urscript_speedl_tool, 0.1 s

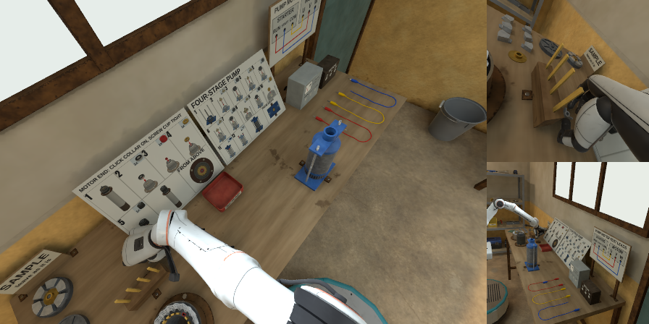R -376 796 123, -10 99 5, -98 -9 -19, 13, tips 24 42 154, 25 91 157, 9 62 106, -14 57 94, -31 56 84. Base. Camera 802, -7 84 53, 100 8 0

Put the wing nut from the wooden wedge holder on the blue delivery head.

speedl(in_tool([0.002, -0.002, 0.019, 0.00, 0.00, 0.00]), a=5)
rq_move(230)
set_thumb([0.000, 0.000, 0.000])
set_index([0.000, 0.000, 0.000])
set_middle([0.000, 0.000, 0.000])
set_ring([0.000, 0.000, 0.000])
set_little([0.000, 0.000, 0.000])
set_base([0.000, 0.000, 0.00])
